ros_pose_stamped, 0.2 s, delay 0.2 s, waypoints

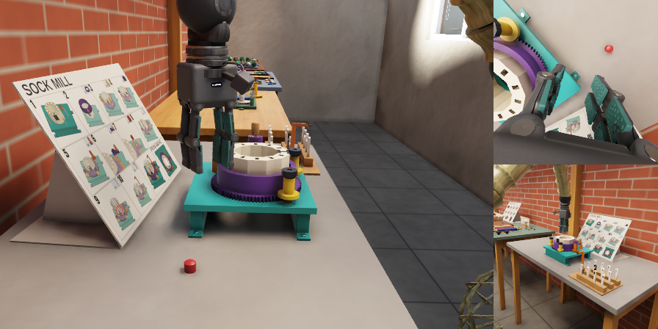R 739 99 153, -1 0 -100, 80 59 -1, 43. Base. Camera 657 751 346, 3 -95 -30, -100 -4 3
pose: {position: {x: 0.7389, y: 0.0989, z: 0.1526}, orientation: {x: -0.451, y: -0.893, z: 0.002, w: 0.003}}
gripper: {position: 0.0432}
base: {forward: 0.0000, left: 0.0000, turn_left: 0.000}

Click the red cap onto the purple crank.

pose: {position: {x: 0.7534, y: 0.1449, z: 0.1183}, orientation: {x: -0.399, y: -0.917, z: -0.001, w: 0.001}}
base: {forward: -0.0001, left: 0.0000, turn_left: 0.001}
